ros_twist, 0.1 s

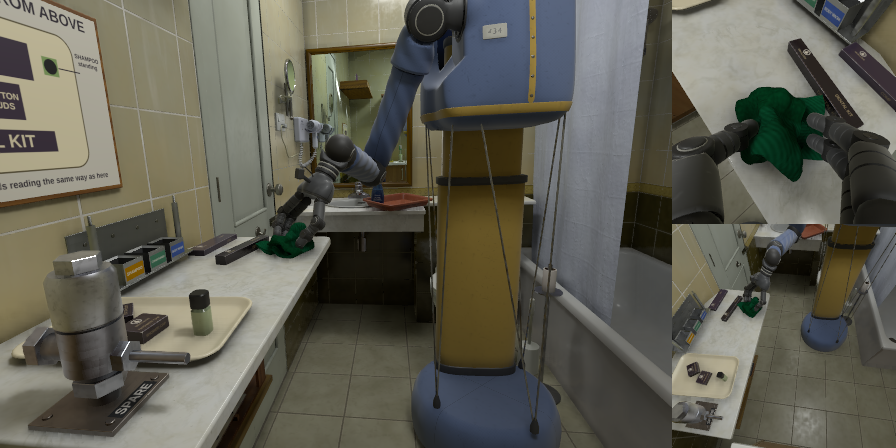R 482 -619 34, 40 -45 -80, -69 -72 6, 64, tips 0 -45 176, 15 39 179, -15 43 178. Base. Camera 1367 -398 254, -97 -12 -21, -11 99 -4

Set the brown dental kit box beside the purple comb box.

twist: {linear: {x: 0.002, y: 0.000, z: 0.028}, angular: {x: 0.00, y: 0.00, z: 0.00}}
gripper: {position: 0.073}
thumb: {thumb_x: 0.000, thumb_y: 0.014, thumb_z: 0.000}
index: {index_x: 0.000, index_y: 0.000, index_z: 0.000}
middle: {middle_x: 0.000, middle_y: -0.012, middle_z: 0.003}
cmd_vel: {linear: {x: 0.000, y: 0.000}, angular: {z: 0.00}}
